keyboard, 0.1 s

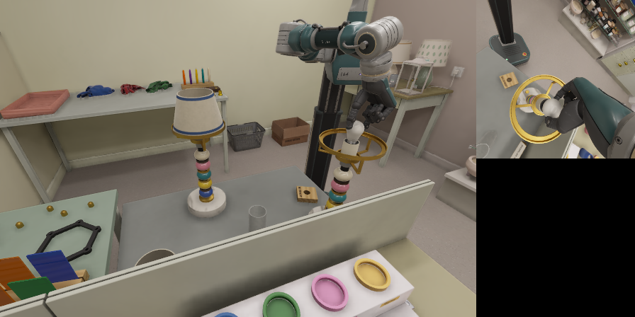R 325 262 595, -33 93 -15, 86 36 36, 24, tips 16 20 124, 15 72 126, 6 45 63, -10 43 56, -22 42 51. Base. Camera 659, -1 52 86, 100 1 0

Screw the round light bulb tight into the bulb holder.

> s1 e12 x15
